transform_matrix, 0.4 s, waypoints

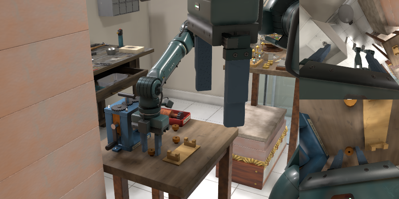R 475 -222 22, 1 0 -100, -77 63 -1, 38. L 455 382 414, 0 0 -100, 0 -100 0, 110. Base. Camera 577 769 561, -10 -93 -35, -99 12 -4
right matrix: -0.635 -0.773 0.007 0.475 -0.773 0.635 -0.002 -0.222 -0.003 -0.006 -1.000 0.022; gripper: 0.038
left matrix: 1.000 0.001 0.001 0.455 0.001 -1.000 0.001 0.382 0.001 -0.001 -1.000 0.414; gripper: 0.110
base: 0.000 0.000 0.000

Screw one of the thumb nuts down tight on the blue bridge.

right matrix: -0.635 -0.772 0.007 0.475 -0.772 0.635 -0.002 -0.223 -0.003 -0.006 -1.000 0.022; gripper: 0.002
